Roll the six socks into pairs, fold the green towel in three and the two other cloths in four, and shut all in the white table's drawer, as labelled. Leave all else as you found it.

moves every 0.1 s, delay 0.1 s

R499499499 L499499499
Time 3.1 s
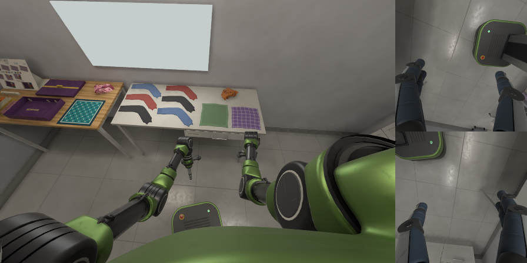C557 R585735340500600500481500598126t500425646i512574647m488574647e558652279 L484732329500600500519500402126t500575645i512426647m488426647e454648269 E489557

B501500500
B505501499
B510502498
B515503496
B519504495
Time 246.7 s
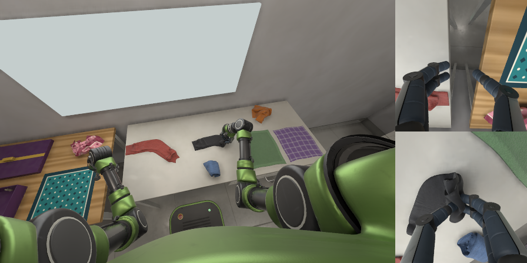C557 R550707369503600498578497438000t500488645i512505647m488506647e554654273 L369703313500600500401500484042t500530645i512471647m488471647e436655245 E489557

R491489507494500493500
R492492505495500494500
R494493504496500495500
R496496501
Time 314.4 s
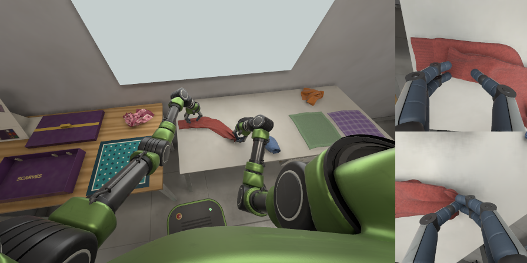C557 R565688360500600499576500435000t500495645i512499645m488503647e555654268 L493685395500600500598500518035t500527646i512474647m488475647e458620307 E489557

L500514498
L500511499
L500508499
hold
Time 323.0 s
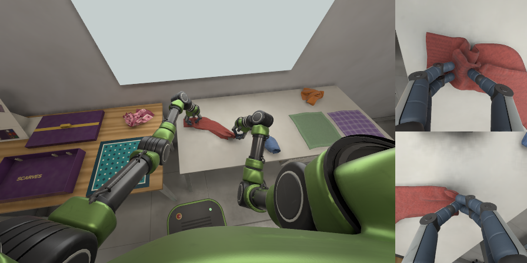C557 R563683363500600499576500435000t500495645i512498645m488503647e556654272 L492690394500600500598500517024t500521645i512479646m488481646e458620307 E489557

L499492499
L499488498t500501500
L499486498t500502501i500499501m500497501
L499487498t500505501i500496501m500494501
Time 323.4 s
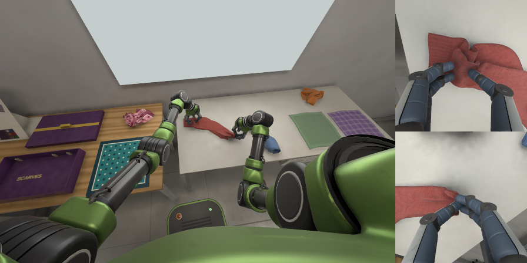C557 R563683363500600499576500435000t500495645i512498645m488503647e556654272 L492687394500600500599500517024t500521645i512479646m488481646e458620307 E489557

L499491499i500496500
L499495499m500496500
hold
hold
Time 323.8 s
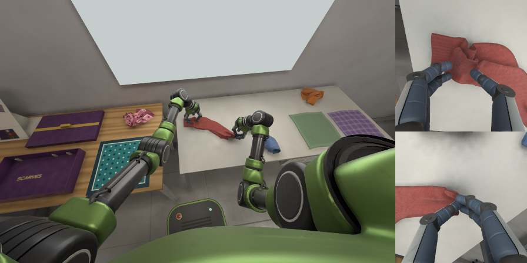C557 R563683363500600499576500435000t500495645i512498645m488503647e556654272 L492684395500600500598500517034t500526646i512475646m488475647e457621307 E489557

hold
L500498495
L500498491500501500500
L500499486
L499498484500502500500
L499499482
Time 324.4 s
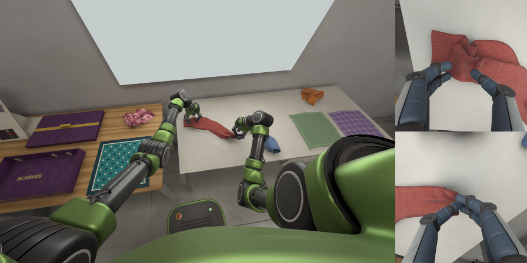C557 R563683363500600499576500435000t500495645i512498645m488503647e556654272 L492684392500600500599500517034t500526646i512475646m488475647e457624304 E489557

L500499483
L500504484500501500500
L500508488
L500512492
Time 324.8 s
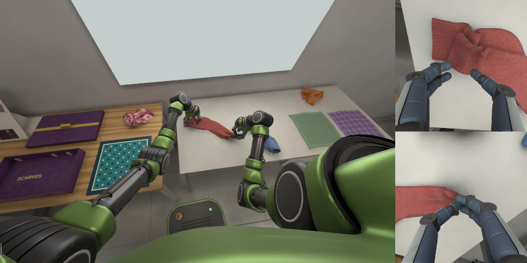C557 R563683363500600499576500435000t500495645i512498645m488503647e556654272 L492684387500600500599500515034t500526646i512475646m488475647e457628300 E489557

L500514495
L500513497
L499510498
hold
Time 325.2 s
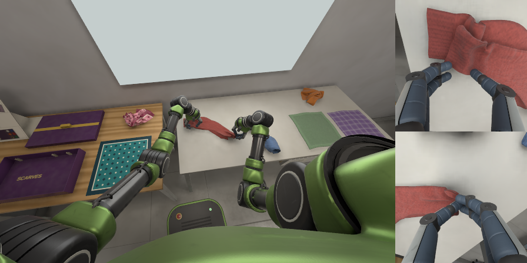C557 R563683363500600499576500435000t500495645i512498645m488503647e556654272 L492689386499600500599501515034t500526646i512475646m488475647e457630298 E489557

hold
hold
hold
L500499499t500495500i500504500m500505500
hold
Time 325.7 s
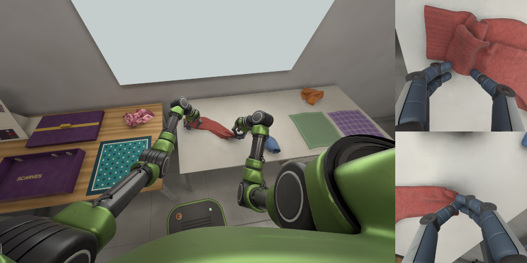C557 R563683363500600499576500435000t500495645i512498645m488503647e556654272 L492690385500600500599501515033t500525646i512475646m488475647e457630298 E489557

Lt500494500i500504500m500505500
Lt500494500i500504500m500505500
Lt500494500i500504500m500505500
Lt500494500i500504500m500505500
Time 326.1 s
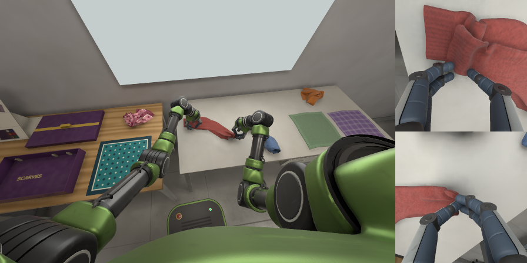C557 R563683363500600499576500435000t500495645i512498645m488503647e556654272 L492690385500600500599501515021t500519646i512480646m488481647e457630298 E489557

Lt500494500i500504500m500505500
Lt500494500i500504500m500505500
Lt500494500i500505500m500505500
Lt500494500i500505500m500505500
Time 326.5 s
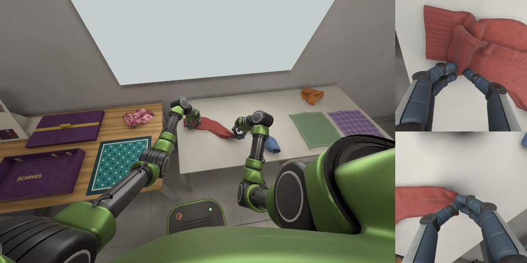C557 R563683363500600499576500435000t500495645i512498645m488503647e556654272 L492690385500600500599500515008t500511646i512485646m488487647e457630298 E489557

Lt500494500i500505500m500505500
Lt500494500i500505500m500506500
Lt500493499i500505500m500506500
Li500506500m500506500
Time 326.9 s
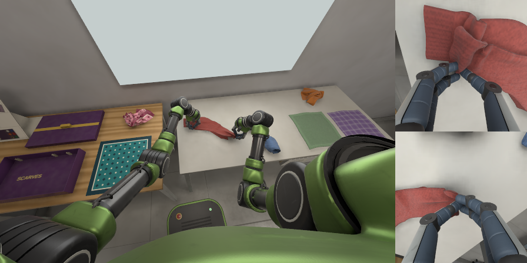C557 R563683363500600499576500435000t500495645i512498645m488503647e556654272 L492690385500600500599500515000t500506646i512488647m488492647e457630298 E489557

Li500506499m500506499
Li500508499m500506499
Lt500497499i500508499
Lt500492496i500507497m500505497
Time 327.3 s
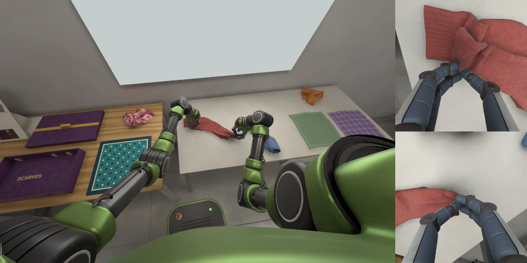C557 R563683363500600499576500435000t500495645i512498645m488503647e556654272 L492690385500600500599500515000t500505647i512490648m488496648e457630298 E489557

Lt500482491i500514493m500512494
Lt500473484i500521489m500519490
Lt500472482i500523488m500520489
Lt500473483
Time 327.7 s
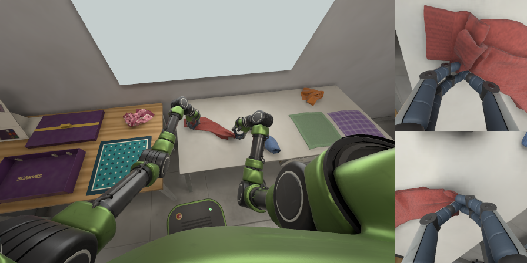C557 R563683363500600499576500435000t500495645i512498645m488503647e556654272 L492690385500600500599500515000t500504646i512491648m488499646e457630298 E489557

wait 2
L499496499
L498492499
L498488500
L497485500
L498483501
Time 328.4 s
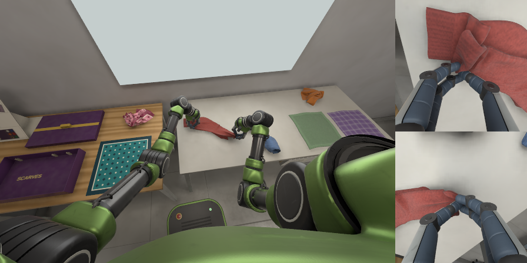C557 R563683363500600499576500435000t500495645i512498645m488503647e556654272 L492689386500600500599500515000t500503646i512491648m488500646e457630298 E489557

L498482501
L498482500
L497483500
L497485500
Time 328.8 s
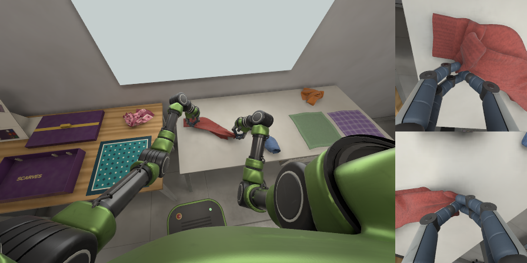C557 R563683363500600499576500435000t500495645i512498645m488503647e556654272 L492683386500600500599500515000t500503646i512491648m488500646e456629299 E489557

L498489500
hold
hold
hold
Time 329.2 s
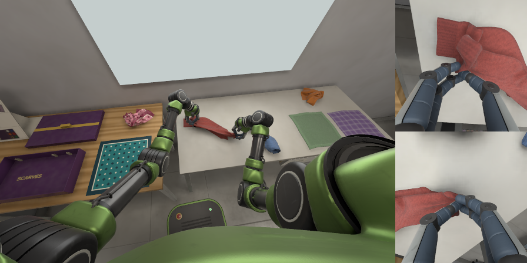C557 R563683363500600499576500435000t500495645i512498645m488503647e556654272 L491679387500600500599500515000t500503646i512491648m488500646e456629299 E489557

hold
R497498502 L497499500
R495496506 L495499502
R492495511 L492499505
R491494514501501500500 L490500507
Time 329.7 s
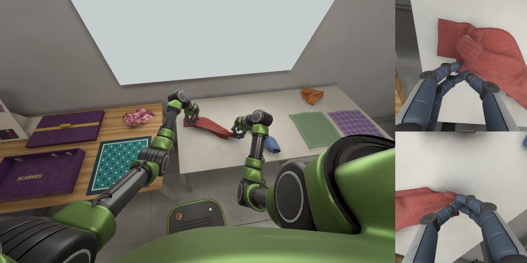C557 R562682364500600499576500435000t500495645i512498645m488503647e556654273 L490679387500600500599501515000t500503646i512491648m488500646e456629300 E489557

R490494515 L489501508
R489493515 L488502508
R488493515 L488503507
R487493514 L488505507
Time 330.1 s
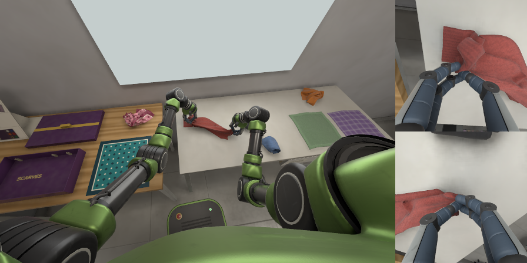C557 R559680370500600500576500435000t500495645i512498645m488503647e556653278 L487680390500600500599501515000t500503646i512491648m488500646e455626302 E489557

R487493514 L488507507
R487494512 L488510507
R489495510 L489514505
R490496508 L491516504
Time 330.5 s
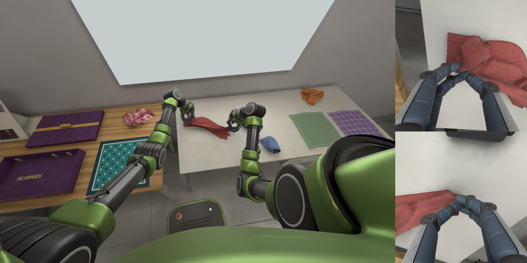C557 R555679375500600500576500435000t500495645i512498645m488503647e555651282 L483684393500600500599501515000t500503646i512491648m488500646e453624305 E489557

R492497505 L493518503
R493497503 L494518502
R494497502 L496515501
L497511500
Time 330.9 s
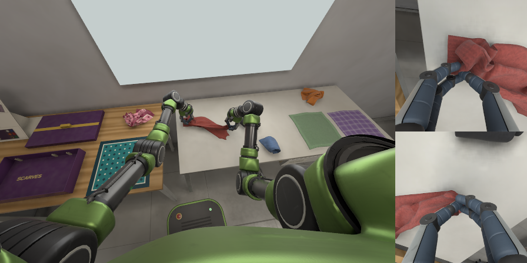C557 R552678376500600500576500435000t500495645i512498645m488503647e555651283 L481689394500600500599500515000t500503646i512491648m488500646e453622306 E489557

L498506499
R499499499
hold
hold
R496499499 L496501498
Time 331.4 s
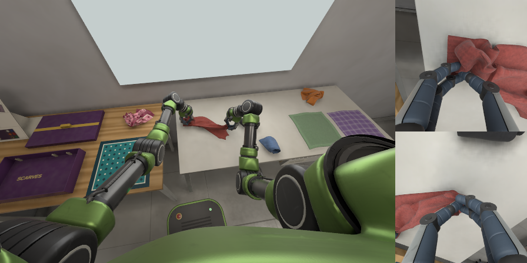C557 R552678377500600500576500435000t500495645i512498645m488503647e555651284 L481691395500600500599500515000t500503646i512491648m488500646e452622307 E489557

R494499499 L493501498
R490499499 L489501497
R488499499 L487501496
R487499499 L486501495
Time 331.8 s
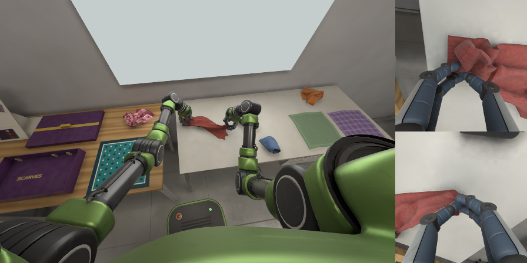C557 R550678377500600500576500435000t500495645i512498645m488503647e554651284 L479691394500600500599500515000t500503646i512491648m488500646e452622307 E489557

R486499499 L486501495
R487499499 L485501496
R487499499 L485501496500500500500
R487499499 L485501496
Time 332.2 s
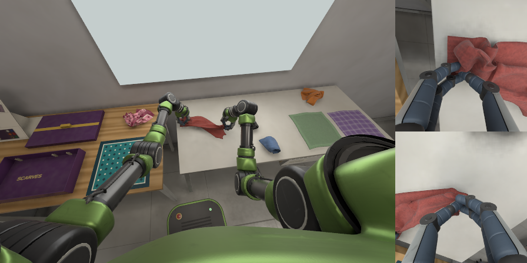C557 R545678377500600500576500435000t500495645i512498645m488503647e553651284 L474691394500600500599500515000t500503646i512491648m488500646e449624305 E489557

R486499499 L486501496
R489499499 L488501496
R491499499 L491501496
L494501497
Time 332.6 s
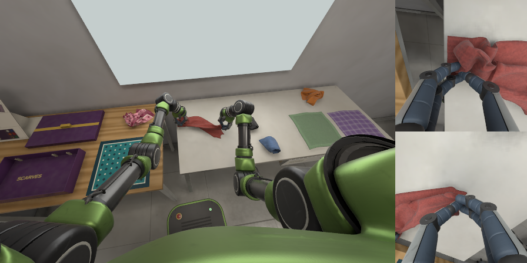C557 R542678377500600500576500435000t500495645i512498645m488503647e552651283 L471691393500600500599500515000t500503646i512491648m488500646e448625304 E489557

hold
hold
hold
R500498500 L500497498
R500497501 L500492499
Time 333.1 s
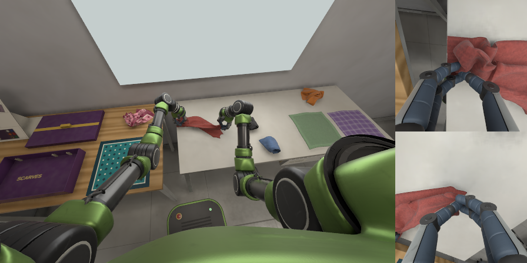C557 R541678377500600500576500435000t500495645i512498645m488503647e552651283 L470691393500600500599500515000t500503646i512491648m488500646e447626304 E489557

R501495503 L501486500
R501493505 L502481501
R502492506 L503478502
R503491507 L504477503
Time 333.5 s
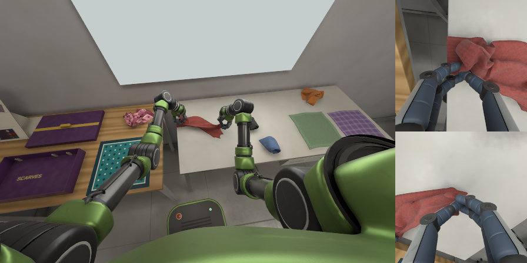C557 R541676378500600500576500435000t500495645i512498645m488503647e552651284 L470687393500600500599500515000t500503646i512491648m488500646e447626304 E489557

R504491508 L504477504
R505491509 L505478504
R506491511 L505479505500499500500
R508492512 L506479507
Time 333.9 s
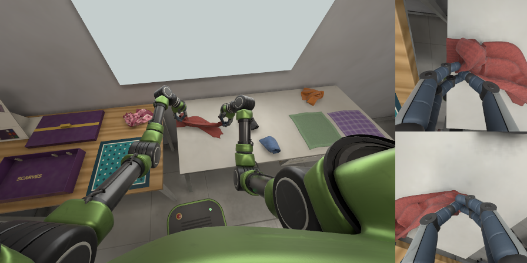C557 R543673381500600500576500435000t500495645i512498645m488503647e553649289 L472679395500600500599500515000t500503646i512491648m488500646e448624306 E489557

R509491513 L507480509500498500500
R510491514 L508481509500498500500
R511491514 L509482510500497500500
R511491514 L509484510500497500500
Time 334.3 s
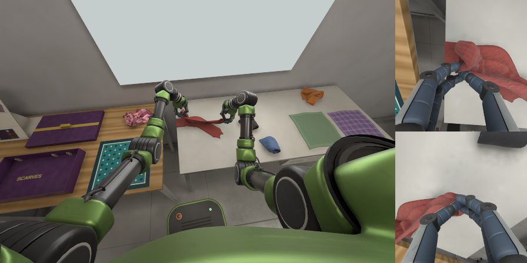C557 R546671386500600500576500435000t500495645i512498645m488503647e554648293 L474673398500600500599500517000t500503646i512491648m488500646e449621308 E489557

R510493512 L507487509
R507495509 L505490506500498499500
R504497504 L502494503
hold
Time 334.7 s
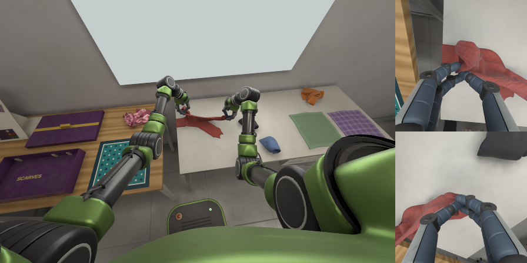C557 R549669390500600500576500435000t500495645i512498645m488503647e555645297 L477669401500600500598500520000t500503646i512491648m488500646e451616311 E489557

hold
hold
R500499499
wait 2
R494500498 L498502497
R489501496 L495504497
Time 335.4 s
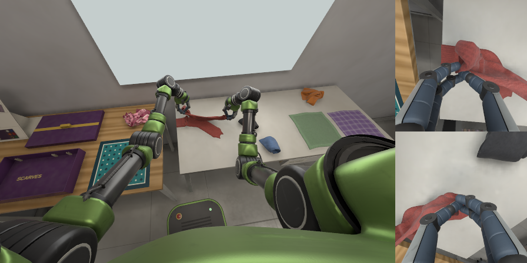C557 R549669390500600500576500435000t500495645i512498645m488503647e555645298 L477669401500600500598500520000t500503646i512491648m488500646e451616311 E489557

R481503493 L492508496
R477505492 L490510495
R474508491 L489512494
R474510491 L489513494501500501500
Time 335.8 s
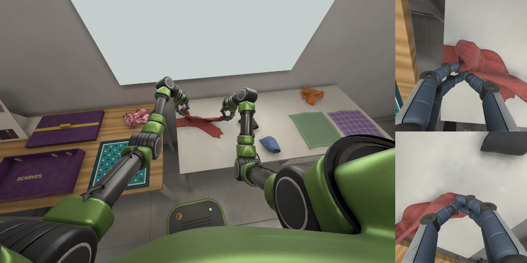C557 R545670389500600500576500435000t500495645i512498645m488503647e554646296 L475671401500600500598500520000t500503646i512491648m488500646e450617311 E489557

R475512492 L490514495
R477513492 L491515495
R477514492 L492515496
R478515492 L492516495
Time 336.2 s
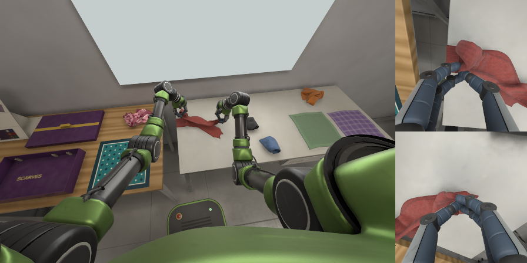C557 R536675386500600500576500435000t500495645i512498645m488503647e551648292 L471677399499600500598500520000t500503646i512491648m488500646e448620309 E489557

R479516493 L493518495
R480518493 L494518495
R481520494 L495518496
R483521494 L496517496
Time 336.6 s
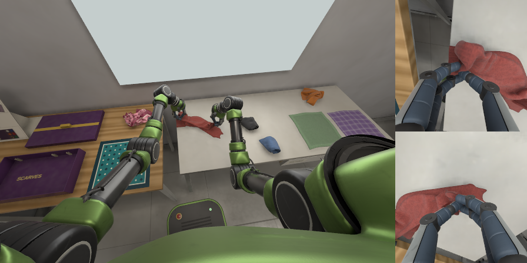C557 R530680384500600500576500435000t500495645i512498645m488503647e549649290 L469682398499600500598500520000t500503646i512491648m488500646e447621308 E489557

R486523495 L497517496
R490524496 L498517497
R494521497 L499515498
R497515498 L500511498
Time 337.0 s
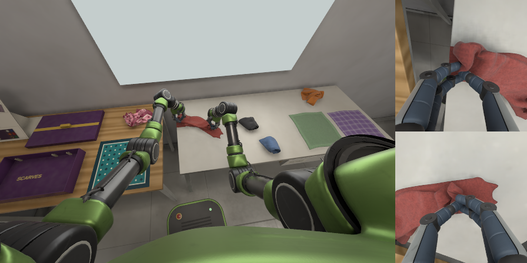C557 R525687383500600500576500435000t500495645i512498645m488503647e548650287 L468688397499600500598500520000t500503646i512491648m488500646e447621308 E489557

R499509499 L500506499
hold
R500504499
hold
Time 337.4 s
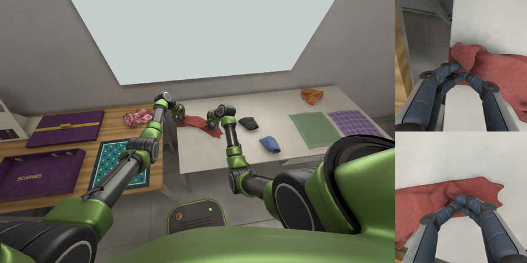C557 R524691383500600501576501435000t500495644i512498645m488503647e548650287 L468691398499600501598500520000t500503646i512491648m488500646e447620309 E489557

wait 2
R504504499
R507504500
R511504500
R512503500
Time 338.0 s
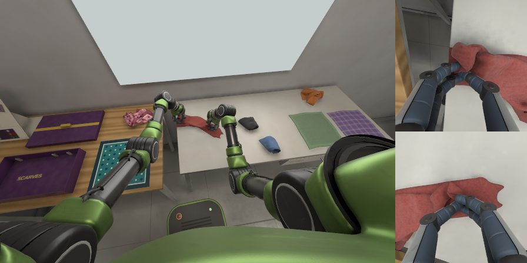C557 R525691384500600501576501435000t500495644i512498645m488503647e548650287 L468691398500600501598500520000t500503646i512491648m488500646e447620309 E489557

R514503500
R514503500
R513503500
R513503499
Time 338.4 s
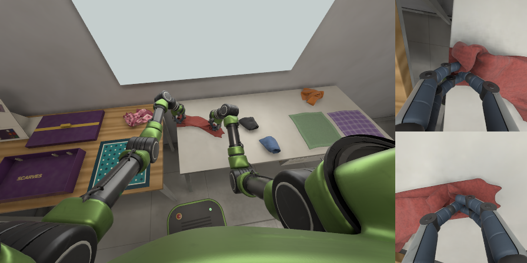C557 R529691384500600501576501435000t500495644i512498645m488503647e549650287 L468691398500600501598500520000t500503646i512491648m488500646e447620309 E489557

R513503499
R514503500
R513503500
R513503500
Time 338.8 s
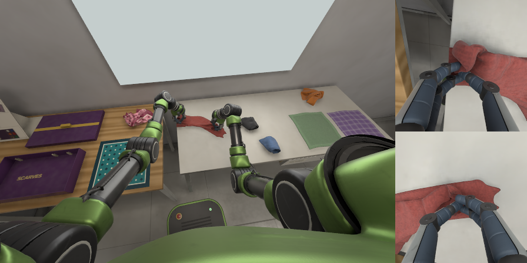C557 R533691384500600501576501435000t500495644i512498645m488503647e550650287 L468691398500600501598500520000t500503646i512491648m488500646e447620309 E489557

R513503500
R514502500
R514502500
R513502500
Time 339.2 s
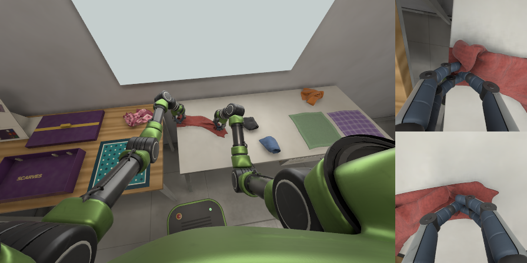C557 R536691384500600501576501435000t500495644i512498645m488503647e551650287 L468691398500600501598500520000t500503646i512491648m488500646e447620309 E489557

hold
hold
R502501499
hold
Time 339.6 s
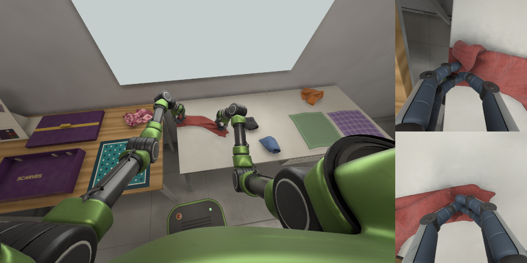C557 R539691384500600501576501435000t500495644i512498645m488503647e552650287 L468691398500600501598500520000t500503646i512491648m488500646e447620309 E489557

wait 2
R504501500
R507501500
R509501500
R510501500
hold
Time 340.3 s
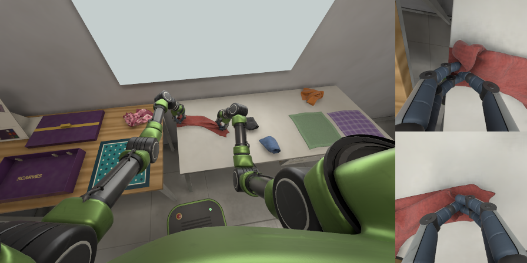C557 R541691385500600501576500435000t500495644i512498645m488503647e552650287 L468691398500600501598500520000t500503646i512491648m488500646e447620309 E489557

hold
hold
hold
hold
R504501496 L502502495
